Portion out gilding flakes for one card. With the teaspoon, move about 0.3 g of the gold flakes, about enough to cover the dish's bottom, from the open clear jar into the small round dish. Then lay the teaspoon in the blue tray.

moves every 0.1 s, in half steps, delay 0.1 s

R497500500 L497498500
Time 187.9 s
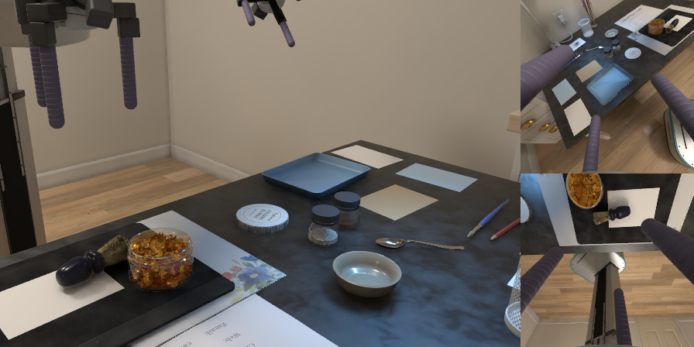C521 R443540398500600500499500400116e449415474 L511519531521543412402503479116e436442644

R502502499500500497500
R508504494501500492500
R516508491504498485500
R525514487503496478500
R531518482504496472500 L498498497
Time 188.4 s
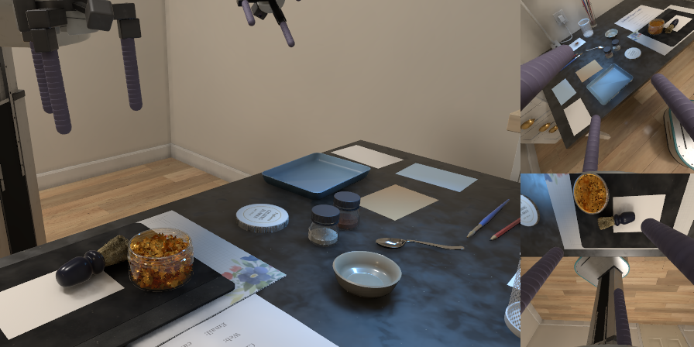C521 R446542397508600501500501400116e448413469 L511519531521543412402503479116e435442644

R537520480505498466500
R542522479504498462500
R543524481503498460500
R543524481501498462500
R543524481500498463500
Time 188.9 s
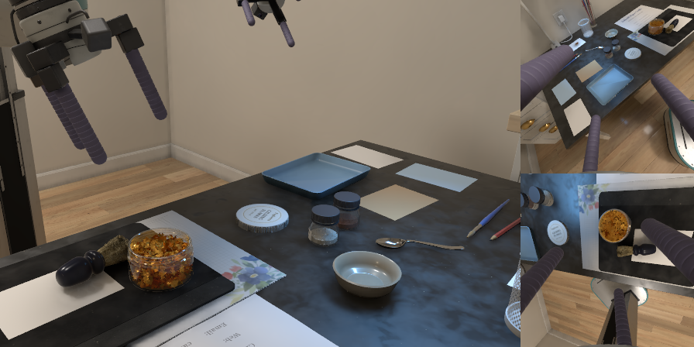C521 R457548392540592506504505400116e440406441 L511519530521543412402503479116e436442644

R545524484500500463500
R548526487500502463500
R550526487499504461500
R552524489496506461492
R553524491493508463500
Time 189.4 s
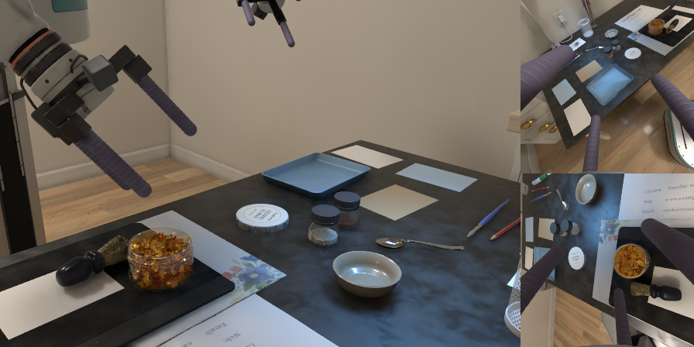C521 R471556388569572505504503400116e432413410 L511519530521543412402503479116e436442644

R558524494491512464485
R558522501491516467500
R560518507489522471493
R558510514486526478500
R551504522485528484492
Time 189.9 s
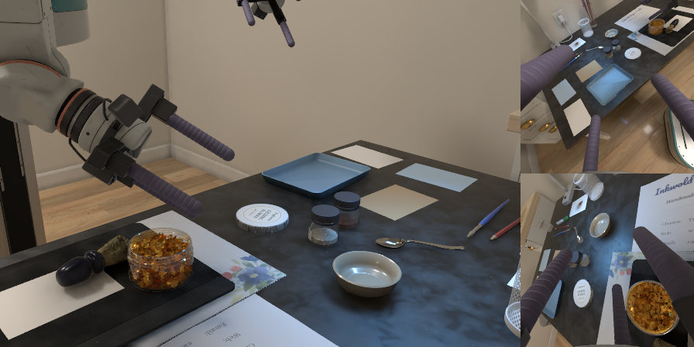C521 R487562387586549487489494401093e431432389 L511519530521544412402503479116e436442644

R549500529483532488500
R546496528486532491500
R550496530488534494493e564538529
R560496530492536496500e585526561
R568498534497534500493
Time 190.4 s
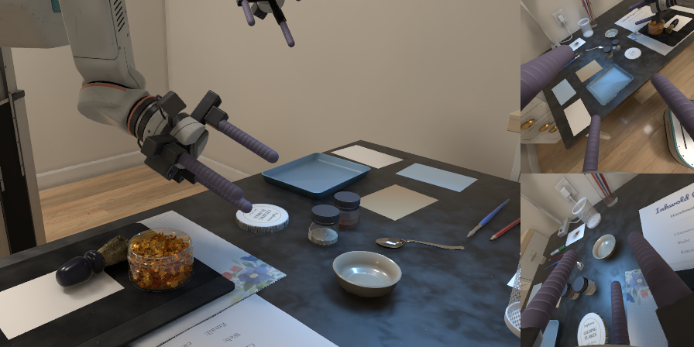C521 R502563394581538455458484410078e442445389 L511519530521544412402503479116e436442644

R576498536505532504500
R577500530513532508492
R575502524518528511500e507516500
R572506519524526515493e500520490
R568506514526522518500e500520490
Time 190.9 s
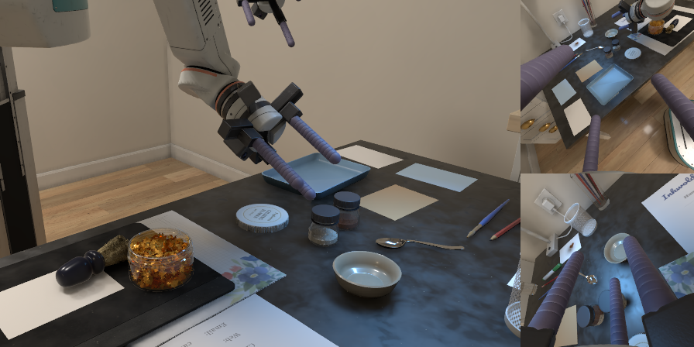C521 R525564403560550437433488427056e454451398 L511519531521543412402503479116e435442644

R564508512526520518492e504520495
R559510509526518518500
R556512511527518520493
R554514512529516519500
R550518513529516519492
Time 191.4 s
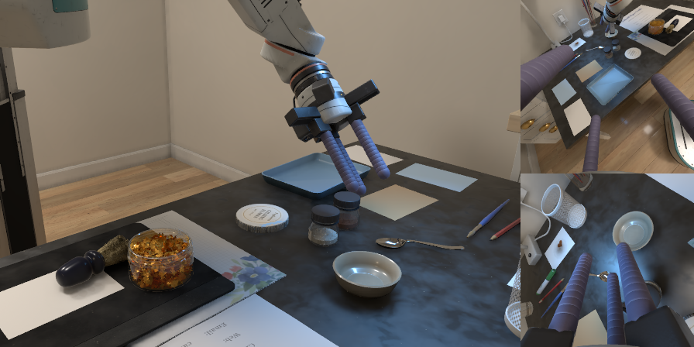C521 R541567406540571442423492437041e455455398 L511519530521543412402503479116e435442644

R546520511529514519500
R544520515529512519500
R541522515530512517500
R538524517533510518500
R535526517532508516500
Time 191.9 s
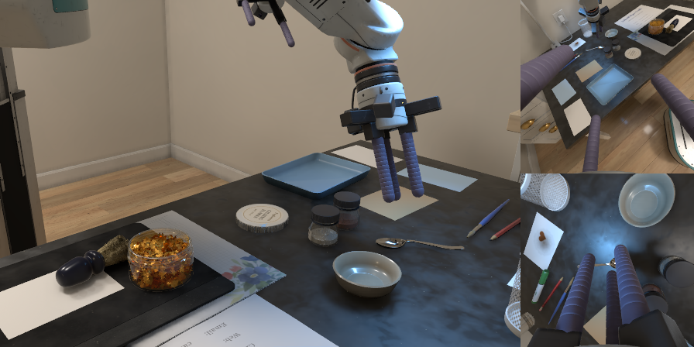C521 R554573410518590461417493445033e461465403 L511520530521543412402503479116e435442644

R530524517531506515497
R525524517532506513500
R522522516531504512500
R518522514527502510500
R514518515525500507500
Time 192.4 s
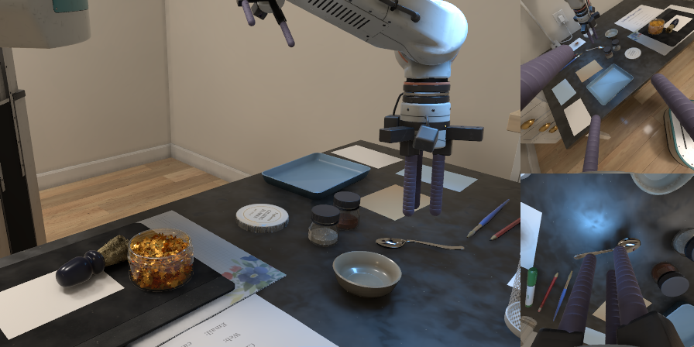C521 R563581415502600491414497448030e469482413 L511519530521543412402503479116e435442644

R507512510517500502500
R502506506510500500500
hold
hold
R497496500500500500500
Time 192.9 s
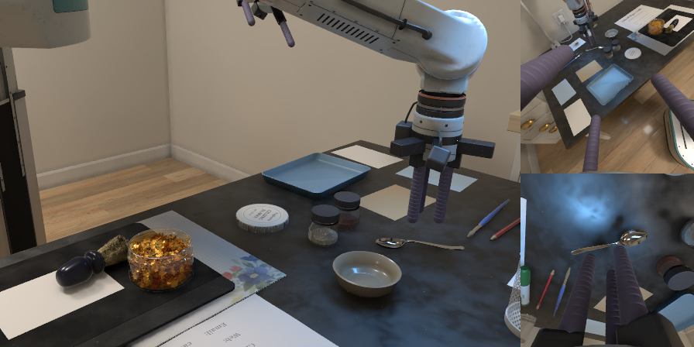C521 R564583417501600500414501448030e470487416 L511519530521543412402503479116e435442644

hold
hold
hold
hold
R494496499
R494494499
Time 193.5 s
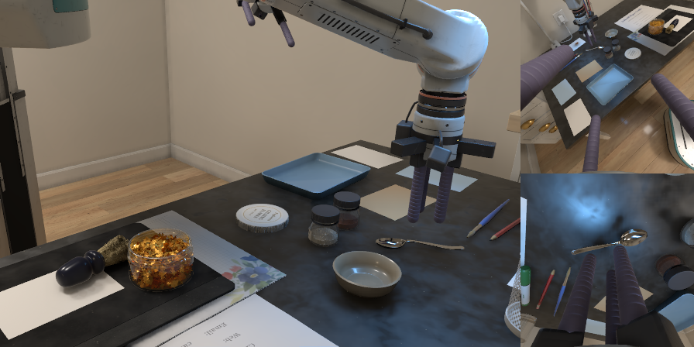C521 R564583416500600500414500448030e470487416 L511519530521543412402503479116e435442644

R494494499
hold
hold
R500518503
R501536504498502501500
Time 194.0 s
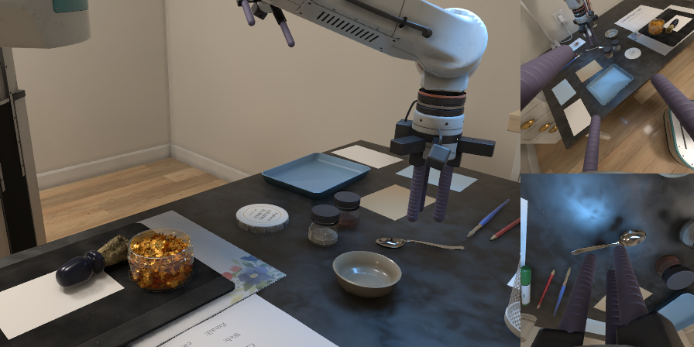C521 R564583416500600500414501448030e470487415 L511519530521543412402503479116e435442644

R501540504
R501532502500500500500
R497526500
R494522499
R496516501
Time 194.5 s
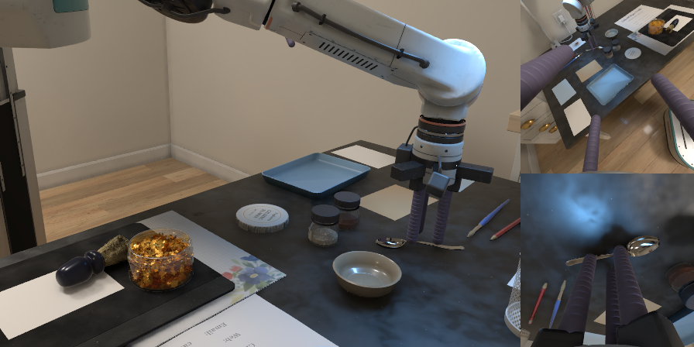C521 R565593417499600500414499449030e472496424 L511520530521543412402503479116e435442644

R496512501
R494506502
hold
hold
R493502500500500500480
hold
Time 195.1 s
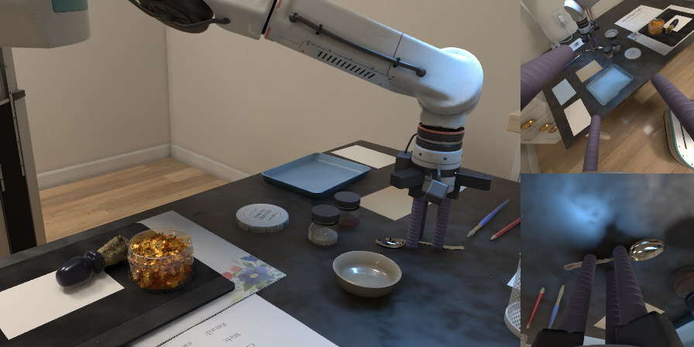C521 R566595417500600500414500449029e472500428 L511519531521543412402503479116e435442644

hold
hold
hold
hold
R490482500
R487462500499500498500
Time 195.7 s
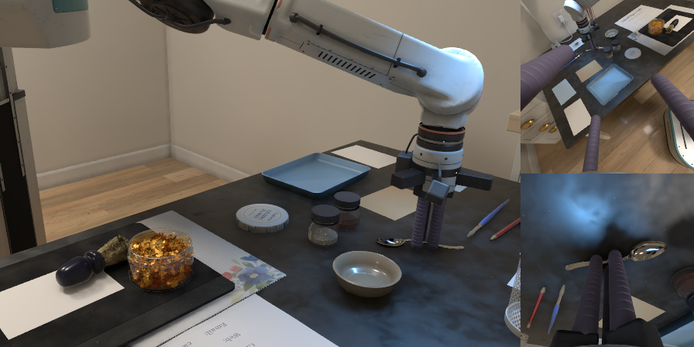C521 R566595417500600500414500449013e472499426 L511520531521543412402503479116e435442644

R488442497499502496500
R485436496499502496500
R481438494498502494500
R477446492498504491500
R474450489498504491500
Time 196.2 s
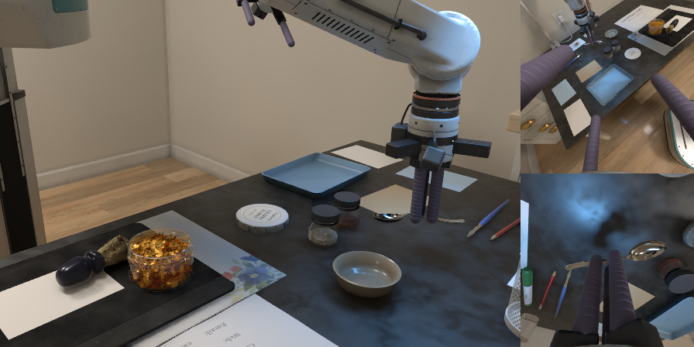C521 R563582416504600498414502450013e468484411 L511519530521543412402503479116e435442644

R470454487497504490500
R461464484498506487500
R452472483498506487500
R448476481498506487500
R446478478497506482500
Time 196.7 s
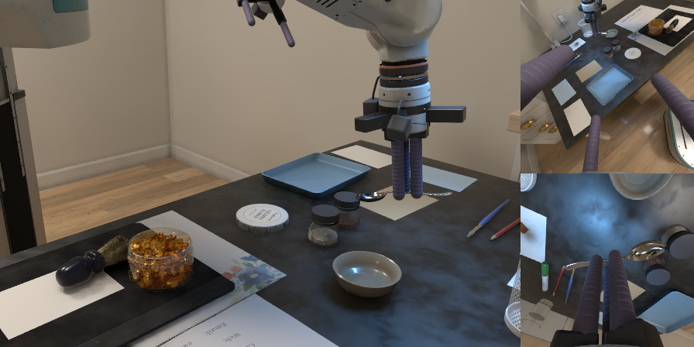C521 R554571412516599495412512454013e455472393 L511519530520543412402503479116e435442644

R437480475497508480500
R431482474497508480500
R427482472496508478500
R424484472496508478500
R425484473498508477500
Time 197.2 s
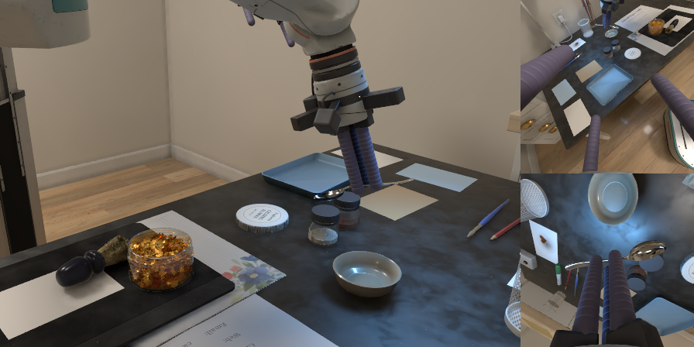C521 R535566404536593490413529460013e426469371 L511519530520543412402503479116e435442644

R429486475498508477500
R431486474497508480500
R432486476497508480500
R436486478499506478500
R437488479499506478500
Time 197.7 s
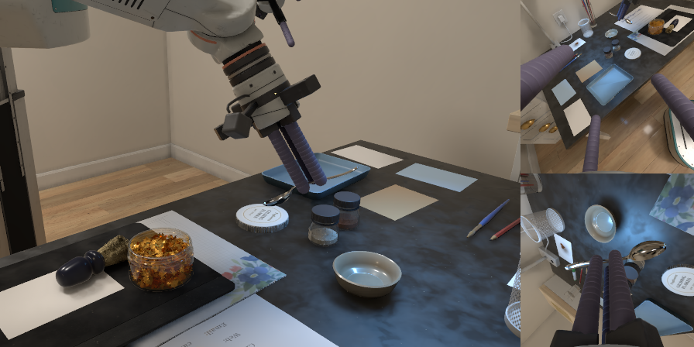C521 R516562397554583485419547466013e395481362 L511519530521543412402503479116e436442644

R437488479499506478500e397546499
R433490477499506478500e394538509
R429492475499506478500e389526515
R425498473498506474500e385512523
R417506469499508471500e381498531
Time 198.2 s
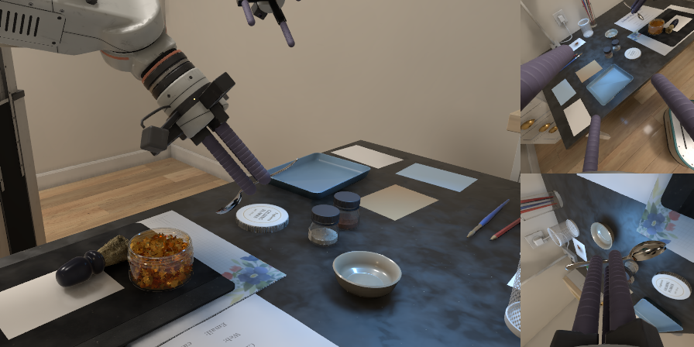C521 R500560391568571482427561469013e370491363 L511520530520543412402503479116e436442644

R427510475501506474500e396500535
R446514485501504482500
R472512493500502490500
R490506497
R497500500
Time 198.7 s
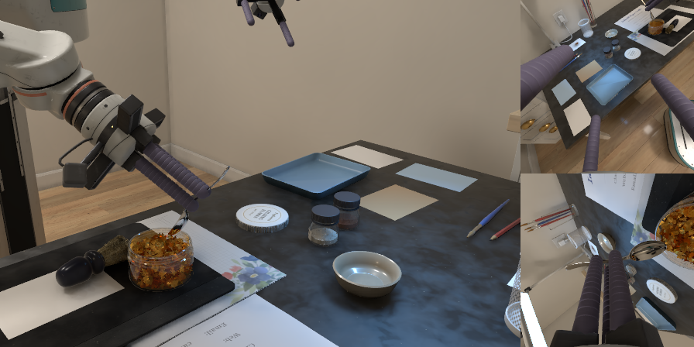C521 R484563385579557479439574473013e345493372 L511519530521543412402503479116e436442644

hold
hold
hold
hold
R500498503
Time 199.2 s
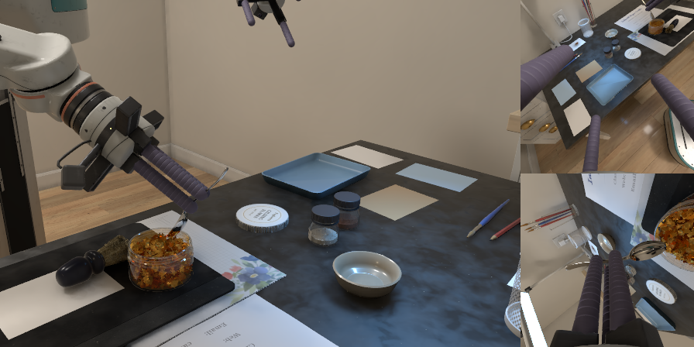C521 R484563385579557478439574472013e345493372 L511519530521543412402503479116e436442644

hold
hold
hold
R497512502
R494526505
R492532506
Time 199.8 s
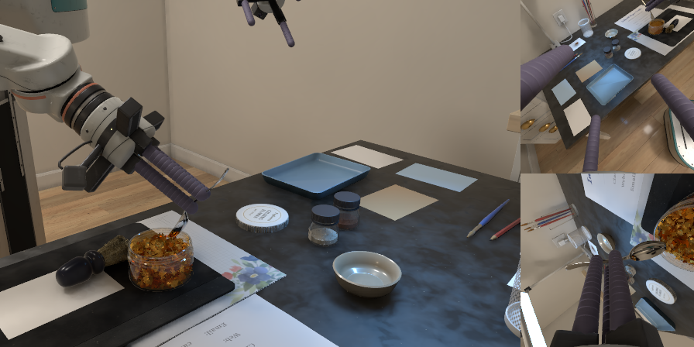C521 R484565385579557478439574472013e345493372 L511519530521543412402503479116e436442644

R489532506501498502500
R486530505502498503500
R486528505504500505500
R486526505505500514500
R489522506509500523500
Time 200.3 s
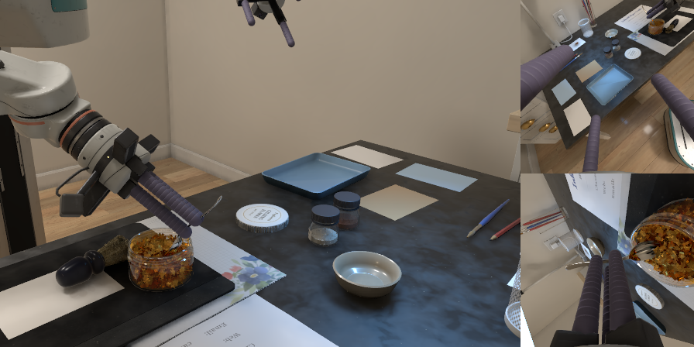C521 R481574386577560480437573474013e347494371 L511519530521543412402503479116e436442644

R492516503511500529500
R497508502513500530500
R500496500513500528500
R503486500512500526500
R504476499508500521500
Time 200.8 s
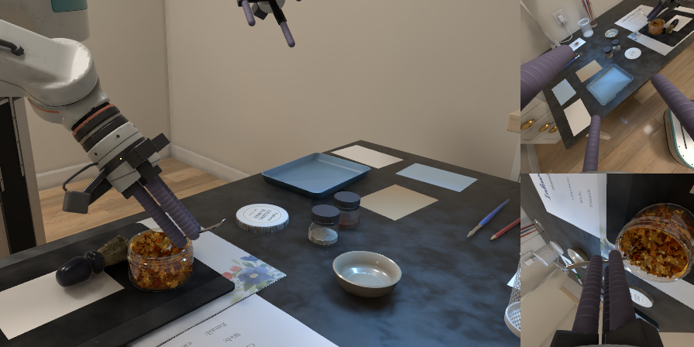C521 R480577386559580488420557481013e359484365 L511520530521543412402503479116e436442644

R507470500506500515500
R506476498506500515500
R506484498509500518500
R506496498511500524500
R506506498513500530500
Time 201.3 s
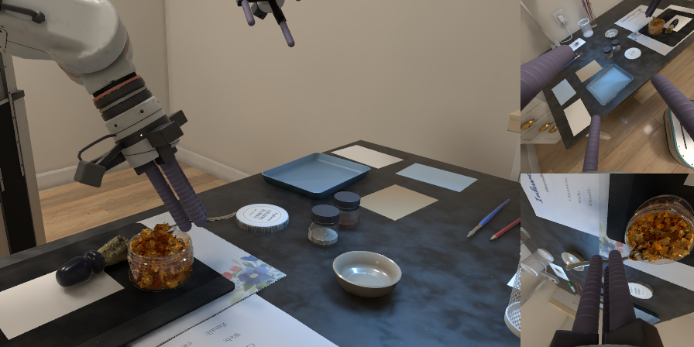C521 R482572386546588494412545484013e364482364 L511519530521543412402503479116e436442644

R503512498514500532500
R500514500515500534500
R498514501515500534500
R497514502512500533500
R495516504513500530500
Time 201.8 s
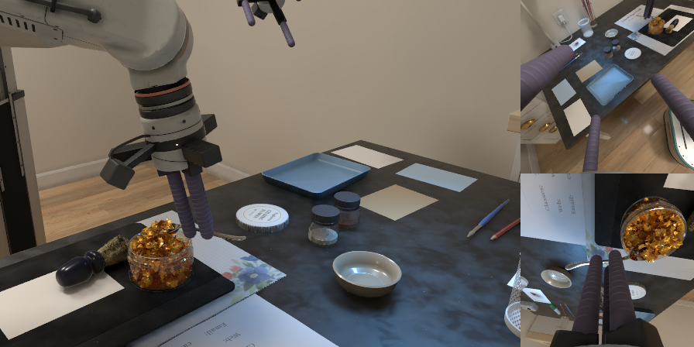C521 R483576385518598507402518488013e380482362 L511519530521544412402503479116e436442644

R495514504511500529500
R495508504508500521500
R497504502505500514500
R514490499
R537472500
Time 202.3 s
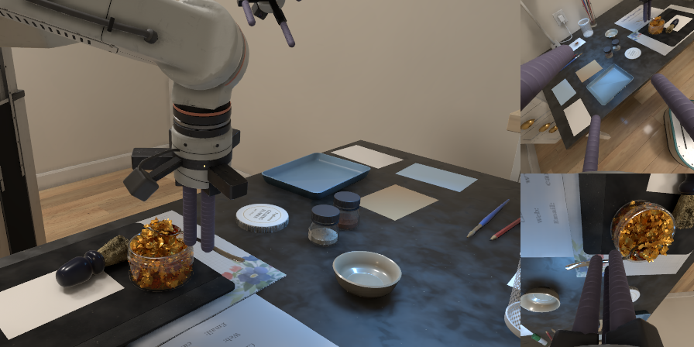C521 R483579386495599516401497488013e394483362 L511520530521544412402503479116e436442644

R563470501
R579478499
R587486500
R589492499498500497500
R586496498
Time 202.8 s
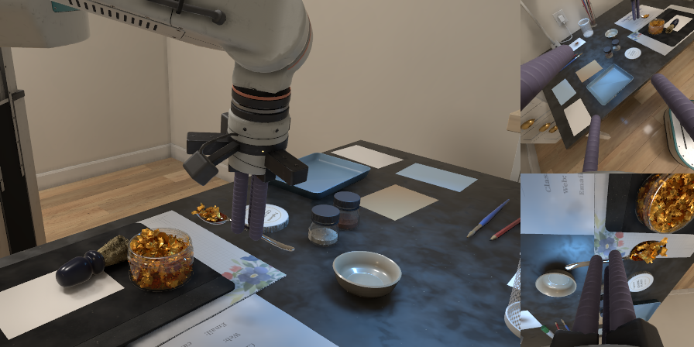C521 R501574386494598516401496488013e410482365 L511520530521544412402503479116e436442644

R586496498498498494500
R587496500498498494500e576512536
R589496499497500492500
R589500499495500494500
R588504497495500494500
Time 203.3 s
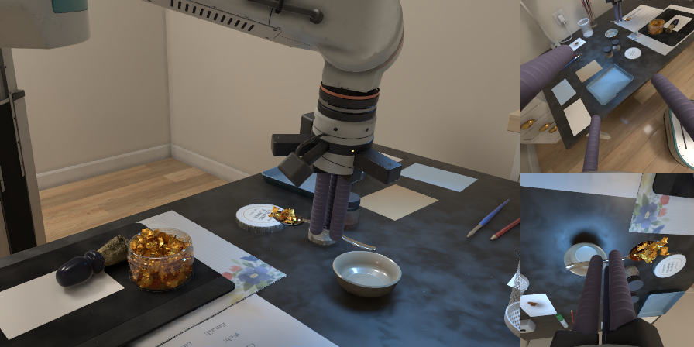C521 R525574385497599515401499488013e431484374 L511520530521544412402503479116e435442644

R583516498496500491500
R578530497496500491500
R560536497496500491500
R542532499
R519520498
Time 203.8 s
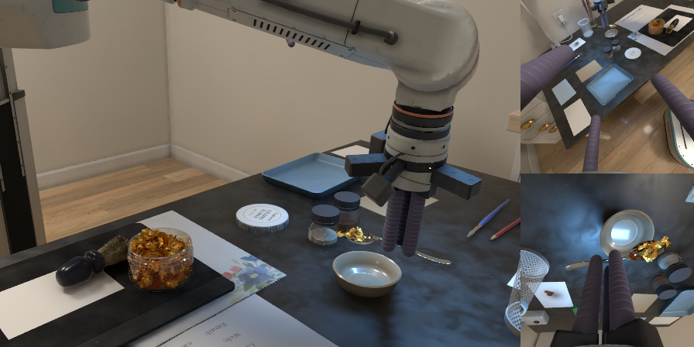C521 R547580385503599512401504487013e451489388 L511520530521544412402503479116e435442644

R503506500498498497500
hold
hold
hold
hold
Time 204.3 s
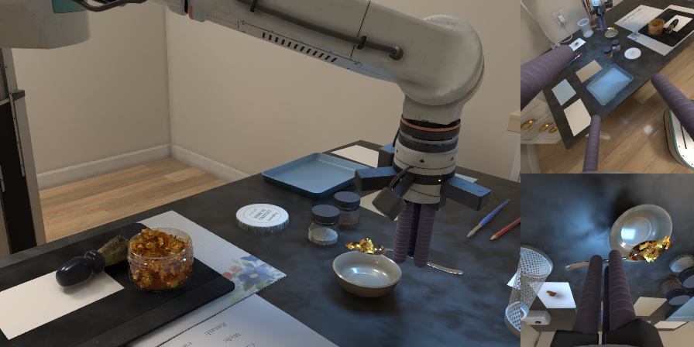C521 R550582384505599511401506487013e453491391 L511519530521543412402503479116e435442644

hold
R498496497498502494500
R499492496493502488500
R501488494487502480500
R505484496483500473500
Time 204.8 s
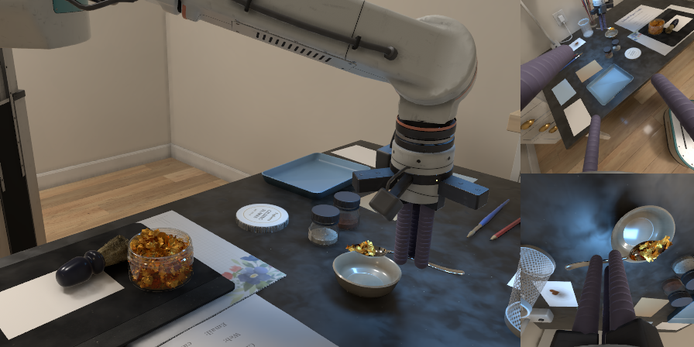C521 R550582384509599509401510487013e450491388 L511520530520543412402503479116e435442644

R503484498482500469500
R503484498482500469500
R502484499482500469500
R503484500481500467500
R500484500481500467500
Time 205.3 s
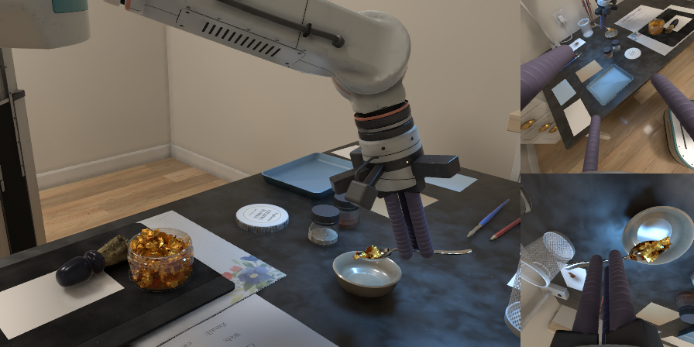C521 R552579383536593492408535484013e436487376 L511519530521543412402503479116e435442644

R498484501480500470500e464510482
R497484502480500470500e469510485
R495482504481500467500e476498488
R495482504482500469500e484492492
R494482505481500472500e492496496
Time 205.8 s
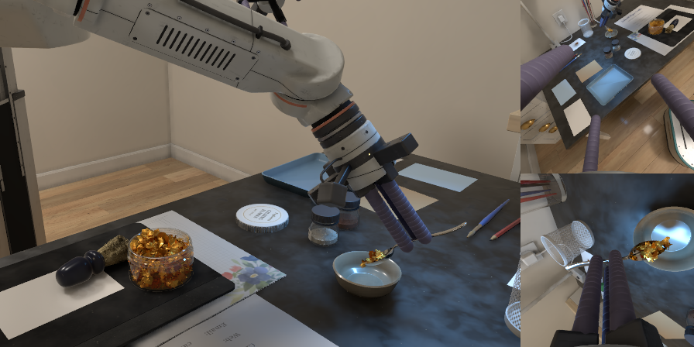C521 R552575383562575477422557475013e426488371 L511519530521543412402503479116e435442644

R494484505483500473500e493508498
R491484504483500473500
R489482506483502470500
R490480507482500469500
R489482506479500468500
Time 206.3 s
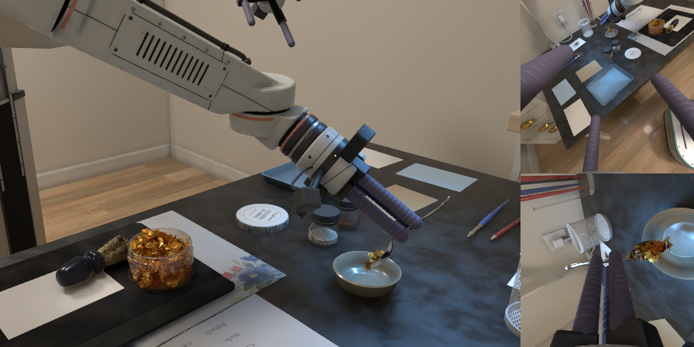C521 R550571384578552466438570465013e422489369 L511519530521543412402503479116e435442644

R488482507479500468500
R487482510479500468500
R487482510479500468500
R487484510479500468500
R486486508481500472500
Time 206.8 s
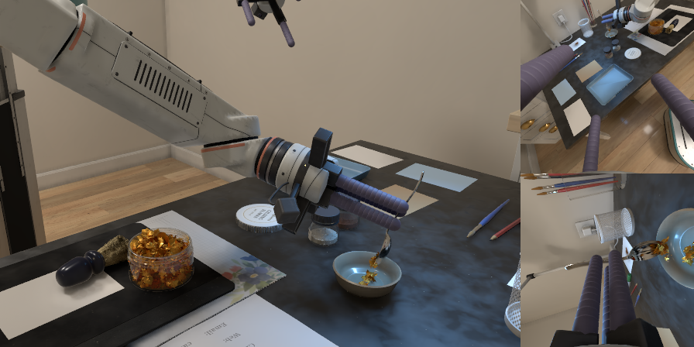C521 R547567386589520459460578451013e423495370 L511519530521543412402503479116e435442644

R489488508485500476500
R492492503491500484500
R495494504496500491500
hold
hold
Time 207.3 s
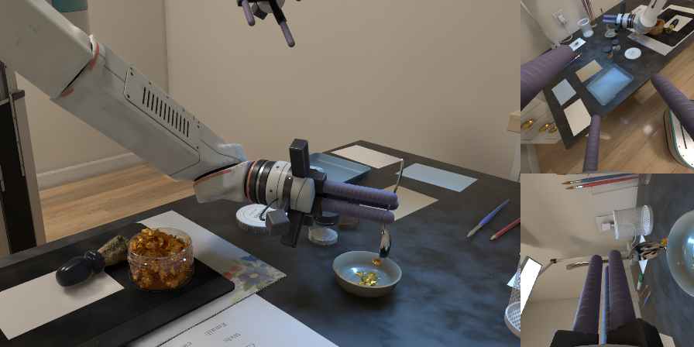C521 R544565388591499459475578443013e426499373 L511520530521543412402503479116e435442644

hold
R498496501501500502500
R499494498502500506500
R501490494507500512500
R501486494513500520500
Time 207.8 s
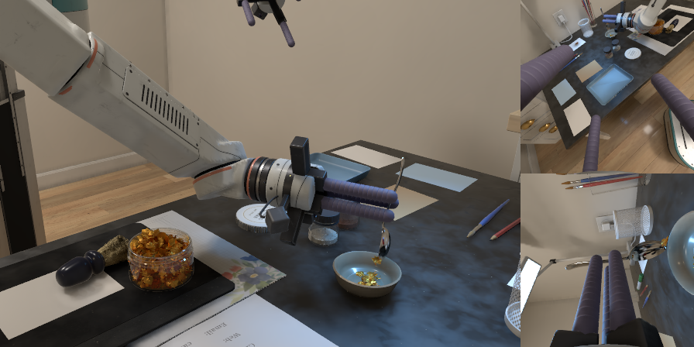C521 R545564387591502458472578444013e425499372 L511520530521543412402503479116e435442644

R499484496516500525500
R498484494519500528500
R495486494520500530500
R490486493520498530500
R485486494520498530500
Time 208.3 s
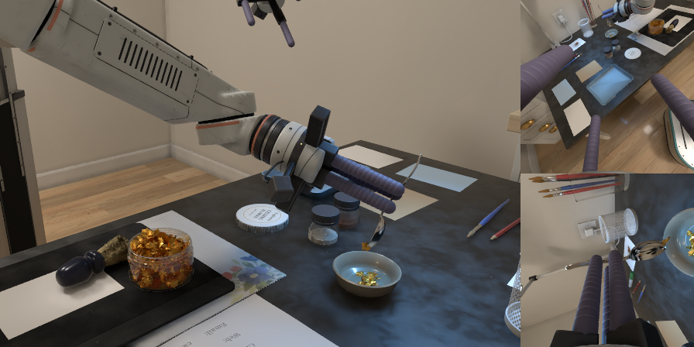C521 R544561385587531461453577456013e418490368 L511519530521543412402503479116e435442644

R476486495520500530500
R462488496520500527500
R435492496519498523500
R413494497516498518500
R402494498512498509500
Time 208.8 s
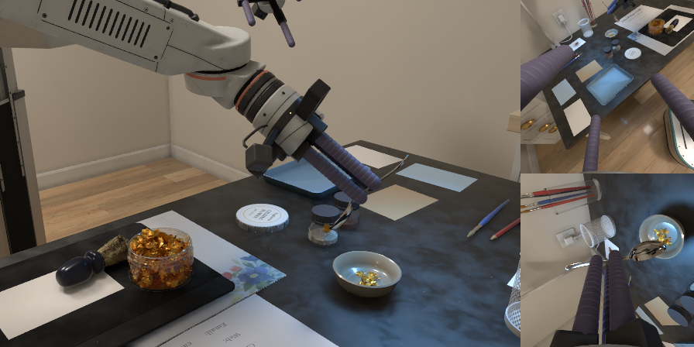C521 R533558383576558470435569469013e404484363 L511520530520543412402503479116e435442644

R400496500506498501500
R400496500502498496500e402492496
R398496501502498493500e398488504
R398496501503498490500e397488512
R401500501502498489500
